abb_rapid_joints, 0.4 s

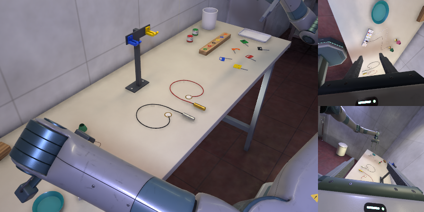R joints 44 33 -18 115 -69 74 -55, 526 -65 296, -5 97 -22, 92 13 38, 128. L joints 27 73 -4 72 -78 96 -94, 539 646 136, 30 -50 -81, 95 17 25, 64. Torso joints 643. Camera 154 894 654, 48 -61 -63, -78 -62 0
T_ROB_R: MoveAbsJ [43.8,32.9,-18.3,115.1,-69.3,74.3,-54.6], vmax, fine, tool0;
T_ROB_R: g_MoveTo 128.0;
T_ROB_L: MoveAbsJ [26.9,73.2,-3.6,71.6,-77.7,96.0,-94.3], vmax, fine, tool0;
T_ROB_L: g_MoveTo 64.0;
Set_torso [642.8];

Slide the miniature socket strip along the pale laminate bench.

T_ROB_R: MoveAbsJ [43.8,32.9,-18.2,115.1,-69.2,74.3,-54.7], vmax, fine, tool0;
T_ROB_L: MoveAbsJ [45.9,66.9,-20.0,63.9,-93.9,105.9,-109.7], vmax, fine, tool0;
